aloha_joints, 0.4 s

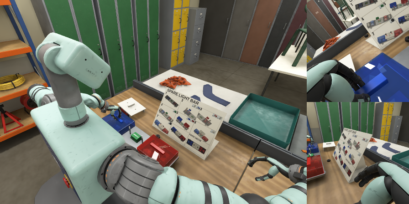R joints 42 62 -17 41 162 -131 7, 440 -451 215, -45 54 -71, 76 64 0, 49, tips 12 8 105, 18 70 106, 3 70 105. L joints -17 81 -12 132 49 -43 71, 325 329 110, 3 -24 -97, -100 0 -3, 13, tips 13 -25 104, 18 -50 105, 4 -51 105. Torso joints 354. Base. Camera -92 -409 806, 59 57 -57, 69 -72 -1
[-0.299, 1.417, -0.218, 2.300, 0.851, -0.757, 1.246, 0.16, 0.013, -0.025, 0.104, 0.018, -0.050, 0.105, 0.004, -0.051, 0.105, 0.726, 1.075, -0.288, 0.719, 2.835, -2.288, 0.127, 0.61, 0.012, 0.008, 0.105, 0.018, 0.070, 0.106, 0.003, 0.070, 0.105, 0.354, 0.000, 0.000, 0.000]

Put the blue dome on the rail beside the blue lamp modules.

[-0.263, 1.441, -0.252, 2.263, 0.914, -0.718, 1.209, 0.00, 0.015, -0.041, 0.099, 0.017, -0.038, 0.102, 0.004, -0.048, 0.104, 0.725, 1.075, -0.288, 0.719, 2.835, -2.288, 0.127, 0.61, 0.012, 0.008, 0.105, 0.018, 0.070, 0.106, 0.003, 0.070, 0.105, 0.354, 0.000, 0.000, 0.000]
